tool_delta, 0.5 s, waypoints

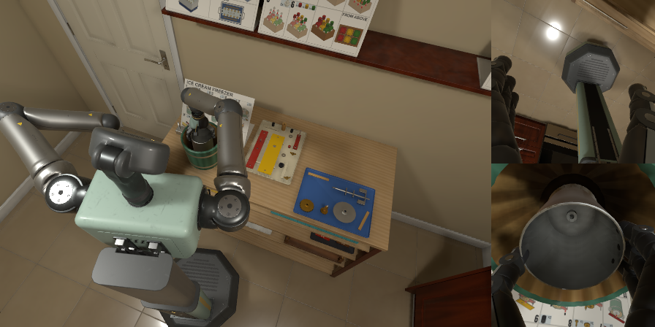R -197 1130 872, -1 100 -1, -100 -1 1, 103, tips 0 -62 145, 23 55 147, 0 59 147, -23 54 147. L -483 1106 657, 0 100 1, 100 0 4, 126, tips 0 76 145, 23 -74 147, 0 -74 147, -23 -74 147. Base. Camera 1327, 2 85 53, 100 -3 0

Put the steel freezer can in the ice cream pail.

R500500505500499500485t500524501i500488500m500485501r500489501 L500500500500500500500 B500500500
